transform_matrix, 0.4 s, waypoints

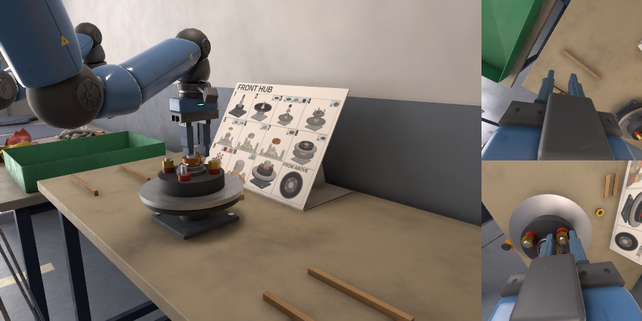R 482 -53 141, -1 1 -100, 100 -2 -1, 30. L 459 396 186, 14 7 -99, 42 -91 0, 30. Base. Camera 32 -735 341, 62 74 -26, 76 -65 -2
right matrix: 0.017 1.000 -0.008 0.482 1.000 -0.017 0.005 -0.053 0.005 -0.008 -1.000 0.141; gripper: 0.030
left matrix: 0.895 0.423 0.138 0.459 0.418 -0.906 0.067 0.396 0.153 -0.002 -0.988 0.186; gripper: 0.030
base: 0.000 0.000 0.000

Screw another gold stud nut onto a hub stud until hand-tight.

right matrix: -0.747 0.665 -0.010 0.482 0.665 0.747 0.007 -0.053 0.012 -0.001 -1.000 0.140
left matrix: 0.895 0.423 0.138 0.460 0.418 -0.906 0.067 0.396 0.153 -0.002 -0.988 0.186
